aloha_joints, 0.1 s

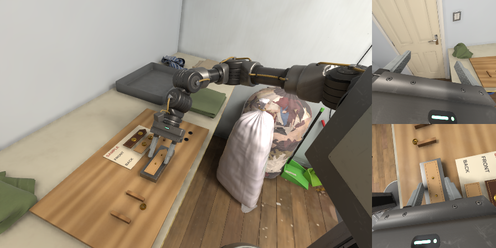R joints 67 49 -74 98 -56 3 -119, 559 -210 904, 19 60 -78, 96 -29 1, 52. L joints 6 82 38 142 -60 -22 -80, 484 421 1275, 97 -16 -17, -22 -89 -40, 110. Torso joints 747. Camera 488 237 1400, -1 -80 -60, -99 -9 13
[0.097, 1.437, 0.656, 2.473, -1.051, -0.389, -1.394, 1.00, 1.171, 0.860, -1.293, 1.718, -0.974, 0.059, -2.085, 0.47, 0.747]

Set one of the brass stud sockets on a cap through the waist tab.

[0.097, 1.436, 0.656, 2.473, -1.051, -0.389, -1.394, 1.00, 1.175, 0.860, -1.292, 1.717, -0.980, 0.065, -2.080, 0.47, 0.747]
